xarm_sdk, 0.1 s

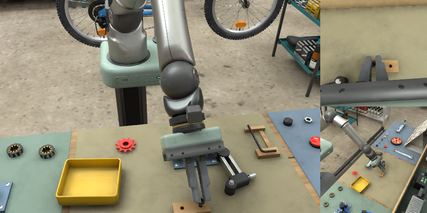R 773 100 926, 74 7 -67, 9 -100 0, 8. Base. Camera 1128 -21 1426, -78 10 -62, 13 99 -1
arm.set_servo_cartesian([772.5, 100.4, 926.0, -179.7, -47.6, 4.9])
arm.set_gripper_position(58)
base.move(0.0, 0.0, 0.0)

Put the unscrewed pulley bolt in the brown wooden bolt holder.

arm.set_servo_cartesian([772.5, 100.3, 919.1, -179.7, -47.6, 4.9])
arm.set_gripper_position(0)
base.move(0.0, 0.2, 0.0)
